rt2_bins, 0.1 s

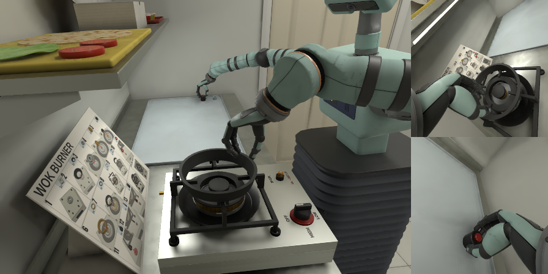R 490 -737 31, 0 0 -100, 77 -64 0, 28, tips 13 17 104, 20 59 105, 5 57 105. L 497 309 257, 0 0 -100, -82 57 0, 22, tips 13 -22 104, 20 -56 105, 5 -56 105. Base. Camera 616 755 537, -8 -88 -47, -99 11 -4

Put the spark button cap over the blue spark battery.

0 128 128 128 128 128 128 222 128 128 128 128 128 128 128 128 128 128 128 128 128 128 128 188 128 128 128 128 128 128 128 128 128 128 128 128
